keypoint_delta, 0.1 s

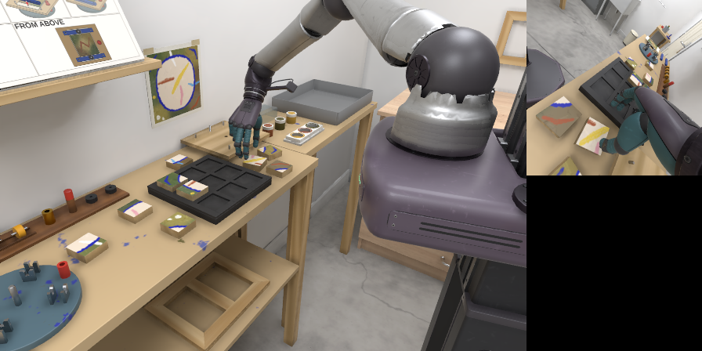R -29 458 978, 0 100 0, -40 0 -92, 65, tips 15 7 124, 24 87 125, 6 86 126, -10 40 66, -21 39 59. Base. Camera 1385, 1 49 87, 100 -2 0

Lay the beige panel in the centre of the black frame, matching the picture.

R518517522499500503498500494t500500500i500500500m500500500r500500500l500500499 B500500500
